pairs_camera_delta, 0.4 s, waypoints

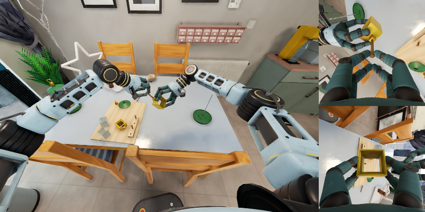R 9 -29 601, -74 64 23, -62 -50 -60, 51, tips 19 -34 131, 19 33 131, -19 33 131, -19 -34 131. L -72 -82 552, 49 17 85, -76 56 33, 5, tips 19 11 131, 19 -10 131, -19 -5 130, -19 6 130. Base. Head -11 46. Camera 682, 0 -69 -72

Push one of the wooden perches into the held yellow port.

R: position x=+0 y=+0 z=+0 grip=-15 thumb thumb_x=+0 thumb_y=+20 thumb_z=-4 index index_x=+0 index_y=-33 index_z=-12 middle middle_x=+0 middle_y=-33 middle_z=-11 ring ring_x=+0 ring_y=+32 ring_z=-10 | L: position x=+4 y=+3 z=+4 grip=-5 thumb thumb_x=+0 thumb_y=-12 thumb_z=-5 index index_x=+0 index_y=+20 index_z=-10 middle middle_x=+0 middle_y=+16 middle_z=-9 ring ring_x=+0 ring_y=-16 ring_z=-9 | base forward=+0 left=+0 turn_left=+0.0
